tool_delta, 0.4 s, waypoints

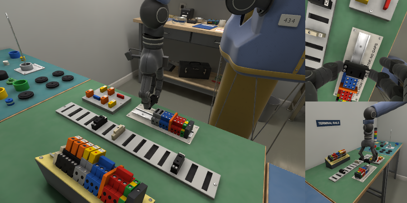R 8 321 497, 0 100 -1, 30 1 95, 61, tips 0 -37 177, 15 58 178, -15 35 179. Camera 418, 3 56 83, 100 -5 0

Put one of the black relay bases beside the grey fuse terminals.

R501504550499501500486t500511497i500500500m500483496
